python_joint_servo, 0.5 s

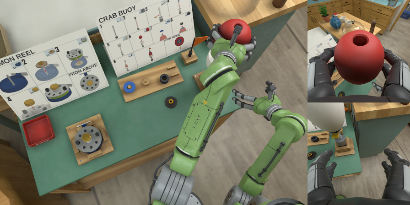R joints 60 -21 49 98 66 -105 88, 427 -525 171, 74 -19 -64, -25 -97 0, 124, tips 18 -70 146, 18 70 146, -18 70 146, -18 -70 147. L joints -53 58 32 35 22 -77 112, 565 -440 431, 52 -68 -51, -80 -61 0, 94, tips 19 56 148, 18 -54 147, -18 -58 147, -18 59 147. Torso joints 687. Camera 281 -1 1157, 28 -16 -95, -48 -87 0
right.servo_j([1.047, -0.364, 0.853, 1.709, 1.153, -1.829, 1.528])
right.gripper.move(0.124)
right.move_thumb(0.018, -0.070, 0.146)
right.move_index(0.018, 0.070, 0.146)
right.move_middle(-0.018, 0.070, 0.146)
right.move_ring(-0.018, -0.070, 0.147)
left.servo_j([-0.920, 1.007, 0.554, 0.617, 0.382, -1.351, 1.954])
left.gripper.move(0.094)
left.move_thumb(0.019, 0.056, 0.148)
left.move_index(0.018, -0.054, 0.147)
left.move_middle(-0.018, -0.058, 0.147)
left.move_ring(-0.018, 0.059, 0.147)
torso.move(0.687)

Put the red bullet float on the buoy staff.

right.servo_j([1.048, -0.366, 0.855, 1.711, 1.155, -1.831, 1.529])
right.move_index(0.018, 0.071, 0.146)
left.servo_j([-0.920, 1.214, 0.332, 0.466, 0.310, -1.137, 1.880])
left.gripper.move(0.079)
left.move_thumb(0.018, 0.025, 0.147)
left.move_index(0.018, -0.004, 0.138)
left.move_middle(-0.018, -0.004, 0.139)
left.move_ring(-0.018, 0.003, 0.138)
